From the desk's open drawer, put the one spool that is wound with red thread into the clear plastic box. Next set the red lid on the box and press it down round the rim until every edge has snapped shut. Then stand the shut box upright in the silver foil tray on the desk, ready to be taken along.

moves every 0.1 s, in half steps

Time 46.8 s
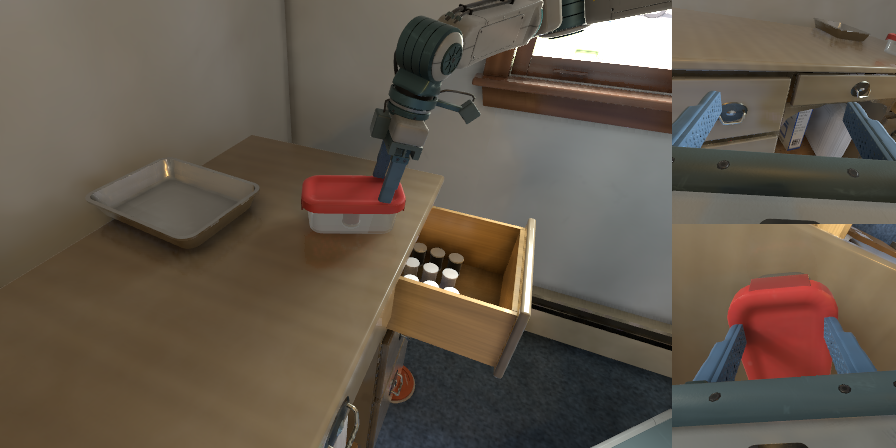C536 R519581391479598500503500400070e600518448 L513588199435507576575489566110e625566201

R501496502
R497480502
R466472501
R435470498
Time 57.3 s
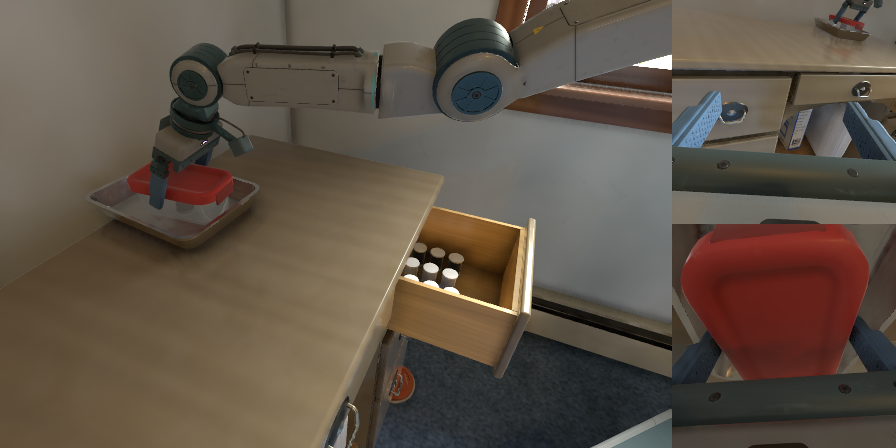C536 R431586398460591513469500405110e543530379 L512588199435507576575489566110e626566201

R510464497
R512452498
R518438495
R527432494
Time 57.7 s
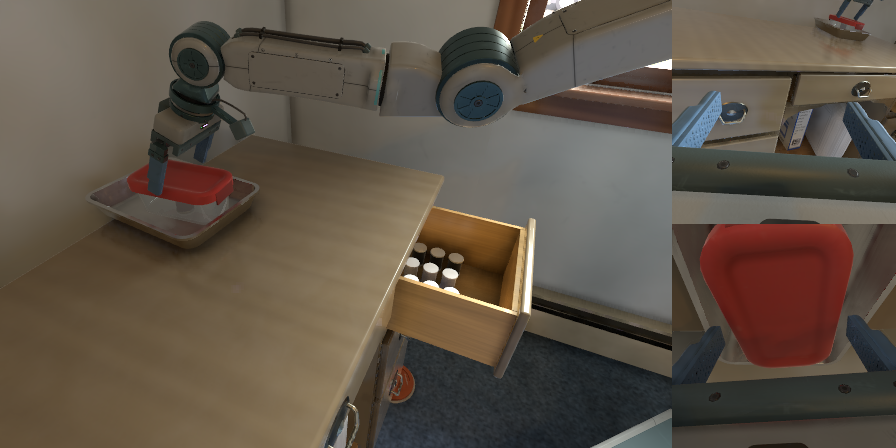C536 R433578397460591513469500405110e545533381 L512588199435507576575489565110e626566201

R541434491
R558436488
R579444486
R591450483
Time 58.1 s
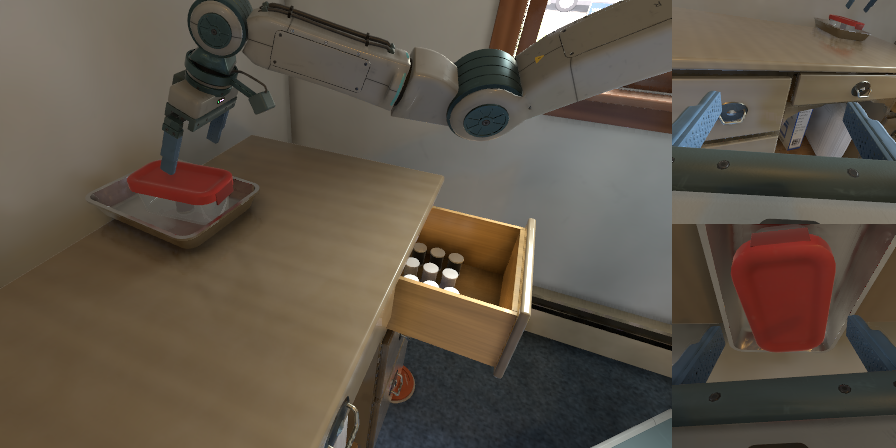C536 R441569395460591513469500405110e552540387 L512588199435507576575489565110e626566201

R594456484
R585462484
R566472486
R547482490
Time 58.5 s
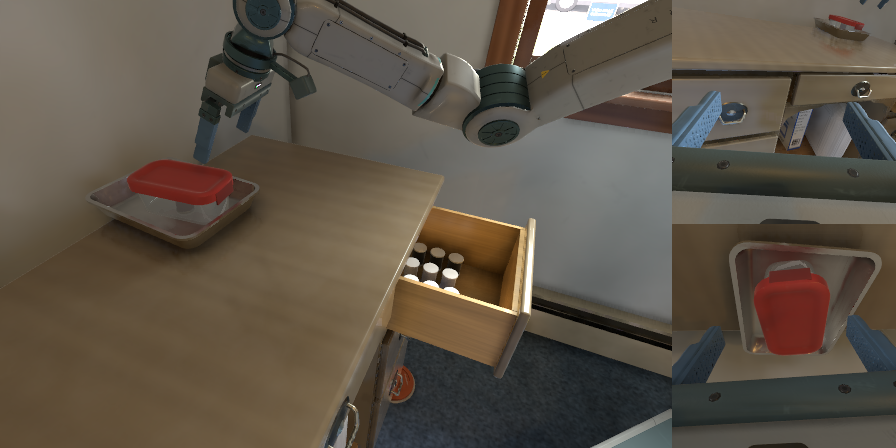C536 R456562392460591513469500405110e561547396 L512588199435507576575489565110e626566201

R527488494
hold
hold
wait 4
R500496500
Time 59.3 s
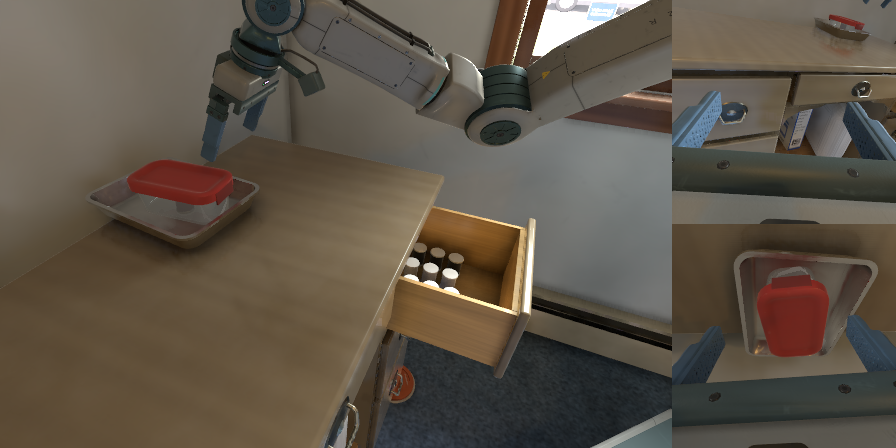C536 R458562392460591513469500405110e562548398 L512588199435507576575489565110e626566201

hold
hold
hold
hold
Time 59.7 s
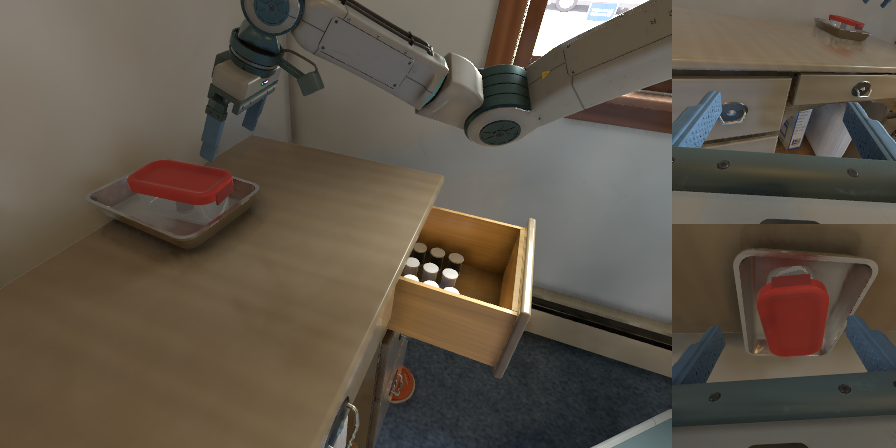C536 R458562392460591513469500405110e562548398 L512588199435507576575489566110e626566201

hold
hold
hold
hold
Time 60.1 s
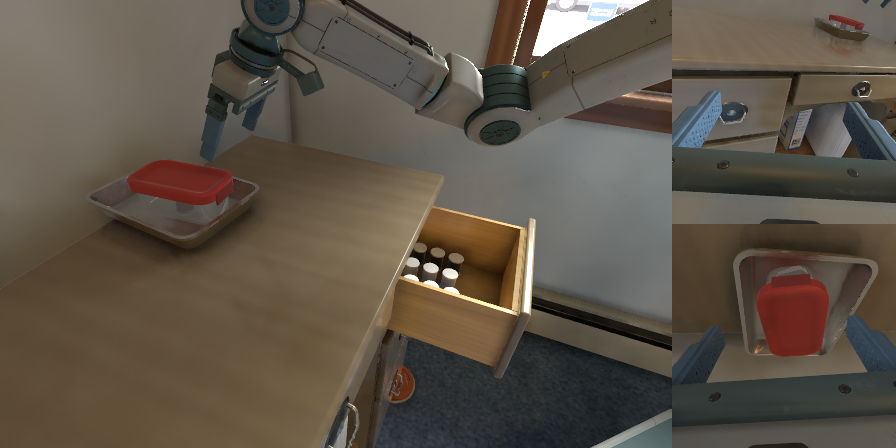C536 R458562392460591513469500405110e562548398 L512588199435507576575489566110e626566201

hold
hold
hold
hold
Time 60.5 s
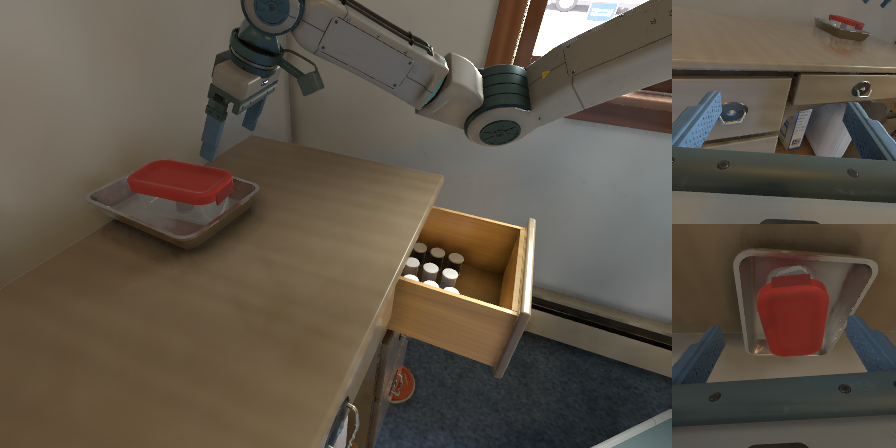C536 R458562392460591513469500405110e562548398 L512588199435507576575489566110e626566201

done
